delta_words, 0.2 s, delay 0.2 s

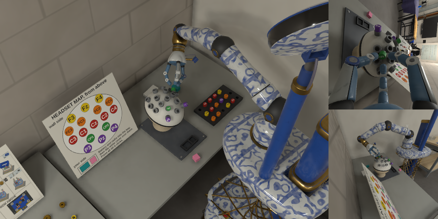R 39 1351 1214, -13 53 -84, -76 -59 -26, 27, tips 0 -22 146, 19 10 146, -19 11 147. Base. Camera 2331, -1 79 61, 100 1 0

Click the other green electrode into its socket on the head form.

R down 1 near 2 tipaway 0 open 1t500500500i500500500m500500500 B500500500
